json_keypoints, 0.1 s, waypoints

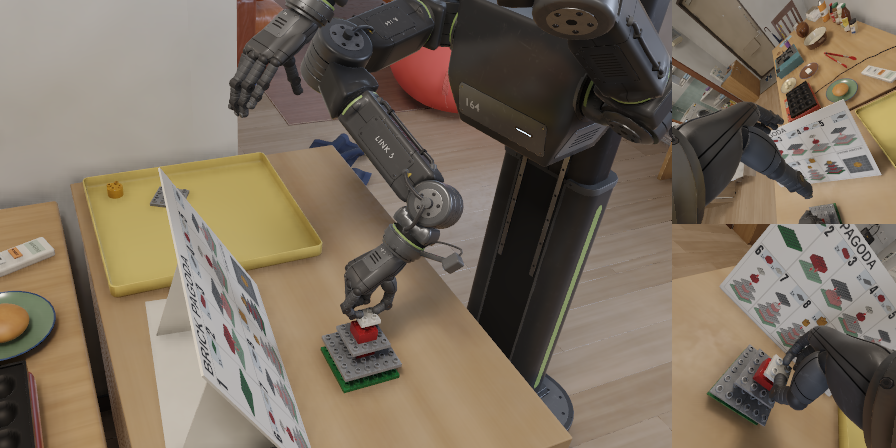R 490 103 101, 0 0 -100, 97 -25 0, 7, tips 14 25 91, 15 52 91, 6 37 58, -8 35 51, -18 34 46. L 565 -62 413, 0 0 -100, -100 0 0, 81, tips 13 10 103, 18 -89 104, 3 -90 105, -11 -90 102, -24 -88 86. Base. Camera 1047 652 828, -53 -61 -58, -79 61 8
{"right": {"points": [490.0, 103.4, 221.3, 476.5, 106.7, 101.3, 502.9, 99.8, 101.2], "thumb": [14.5, 24.6, 90.6], "index": [14.9, 51.6, 91.5], "middle": [5.7, 37.2, 57.6], "ring": [-8.2, 35.1, 51.4], "little": [-18.1, 33.8, 46.2]}, "left": {"points": [565.5, -62.0, 532.5, 514.9, -62.0, 412.6, 615.5, -61.9, 412.4], "thumb": [12.7, 10.3, 103.3], "index": [17.7, -89.0, 104.3], "middle": [3.3, -89.5, 105.2], "ring": [-10.5, -90.1, 102.1], "little": [-23.7, -87.9, 85.7]}, "base": [0.0, 0.0, 0.000]}

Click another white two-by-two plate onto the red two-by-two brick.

{"right": {"points": [491.8, 104.6, 214.4, 480.2, 107.4, 94.4, 502.7, 101.5, 94.4], "thumb": [14.0, 27.4, 89.7], "index": [14.9, 49.1, 90.5], "middle": [5.7, 37.3, 57.6], "ring": [-8.3, 34.2, 52.0], "little": [-17.8, 33.3, 46.4]}, "left": {"points": [565.3, -62.0, 532.6, 514.8, -61.9, 412.6, 615.4, -61.8, 412.5]}, "base": [-0.1, 0.1, 0.000]}
